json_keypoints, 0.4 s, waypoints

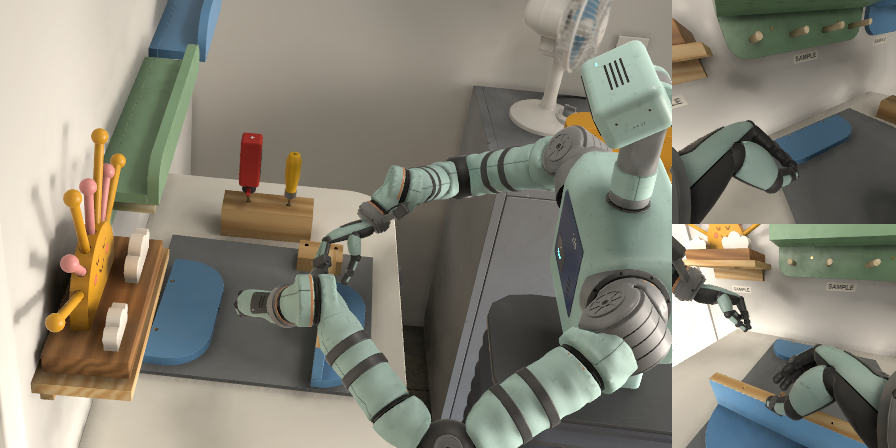R 462 -52 146, 0 67 -75, 100 0 0, 16, tips 13 25 104, 20 53 105, 6 54 105. L 584 83 160, -3 -57 -82, -100 4 0, 0, tips 12 -31 103, 16 -40 105, 5 -37 57. Base. Camera 482 1256 1174, 0 -82 -57, -99 -7 11
{"right": {"points": [462.0, -132.4, 235.3, 443.8, -52.4, 145.9, 480.0, -52.4, 145.8], "thumb": [12.7, 25.0, 104.5], "index": [19.9, 53.4, 105.2], "middle": [5.8, 54.1, 105.3]}, "left": {"points": [586.9, 151.9, 257.7, 573.7, 83.3, 159.6, 593.7, 82.5, 159.5], "thumb": [12.2, -31.1, 103.5], "index": [15.8, -39.9, 104.6], "middle": [5.4, -36.7, 57.4]}, "base": [0.0, 0.0, 0.000]}

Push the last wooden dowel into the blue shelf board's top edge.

{"right": {"points": [461.5, -145.1, 219.1, 443.8, -53.9, 140.9, 480.1, -54.0, 141.1], "thumb": [12.7, 25.1, 104.5], "index": [20.0, 53.5, 105.2], "middle": [5.7, 54.2, 105.3]}, "left": {"points": [586.9, 151.6, 257.8, 573.6, 83.1, 159.7, 593.6, 82.3, 159.6], "thumb": [12.2, -34.5, 102.3], "index": [15.3, -40.6, 104.2], "middle": [5.3, -36.7, 57.0]}, "base": [0.1, -0.1, 0.000]}
